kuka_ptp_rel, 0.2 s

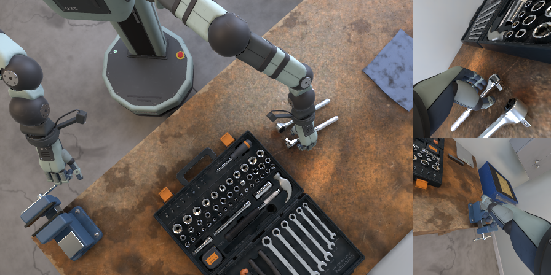R joints 140 -5 55 78 57 -19 -5, 561 26 219, 0 0 -100, 100 0 0, 0, tips 54 80 67, 19 68 88, 4 71 93, -11 66 89. L joints 123 36 -54 73 -38 -1 3, 450 662 21, 2 1 -100, -85 -53 -2, 30, tips 13 -18 105, 18 -60 105, 3 -61 105, -10 -61 102. Torso joints 724. Camera 568 378 984, -11 -1 -99, -6 100 0

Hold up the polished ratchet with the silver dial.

L: PTP_REL {A1 -0.57, A2 0.22, A3 0.45, A4 -0.16, A5 0.18, A6 0.35, A7 -0.02}
L: GRIP(29.9)
